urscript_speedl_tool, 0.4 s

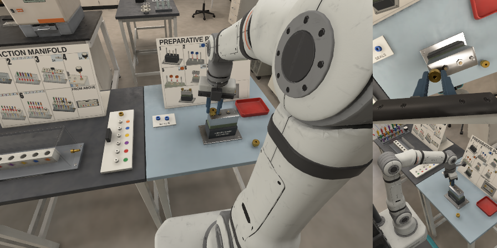R 95 433 463, 0 100 1, 99 0 -14, 24. Camera 1423, 0 74 67, 100 0 0

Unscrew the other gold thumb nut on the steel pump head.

speedl(in_tool([0.000, 0.000, 0.000, 0.00, 0.00, -0.01]), a=5)
rq_move(163)
